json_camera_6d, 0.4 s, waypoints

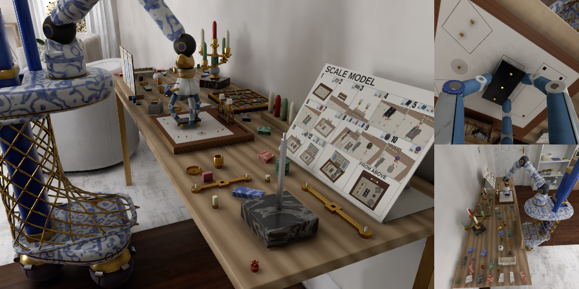R -104 -94 1248, 0 91 40, -39 -37 84, 56, tips 0 -37 146, 31 18 146, -31 18 146. Base. Camera 1231, 0 -92 -40
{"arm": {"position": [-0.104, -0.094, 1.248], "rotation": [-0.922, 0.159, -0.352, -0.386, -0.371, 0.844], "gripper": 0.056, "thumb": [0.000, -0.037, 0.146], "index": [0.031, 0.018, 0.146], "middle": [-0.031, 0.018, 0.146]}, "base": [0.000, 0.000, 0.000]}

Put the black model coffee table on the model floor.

{"arm": {"position": [-0.105, -0.093, 1.249], "rotation": [-0.922, 0.160, -0.352, -0.386, -0.371, 0.845], "gripper": 0.079, "thumb": [0.000, -0.052, 0.146], "index": [0.044, 0.025, 0.146], "middle": [-0.044, 0.025, 0.146]}, "base": [0.000, 0.000, 0.000]}
